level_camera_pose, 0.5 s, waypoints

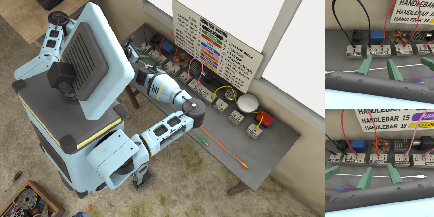R -95 1074 714, 40 69 61, 86 -5 -51, 44. L -208 1076 827, 60 69 41, 52 5 -86, 44. Base. Camera 1189, -9 91 41, 100 10 0
R476768429540569561586495449044 L448769457560569541552505414044 B500500500

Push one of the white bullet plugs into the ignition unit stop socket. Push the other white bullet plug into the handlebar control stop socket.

R481770415528592527596473491044 L430771465526592529510527404044
